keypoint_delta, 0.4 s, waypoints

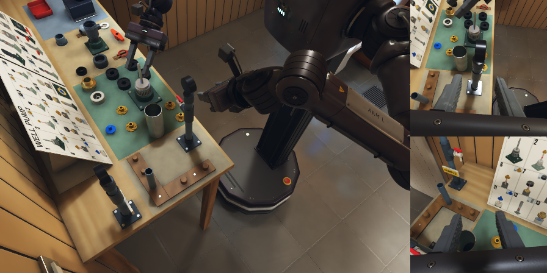R -175 644 627, -30 60 -74, -93 -1 38, 46. L 41 551 467, -42 70 58, 80 -1 60, 46. Base. Camera 939, 4 85 52, 100 -5 0

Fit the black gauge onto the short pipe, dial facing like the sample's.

R500500500 L504497495500500500500501501 B500500500
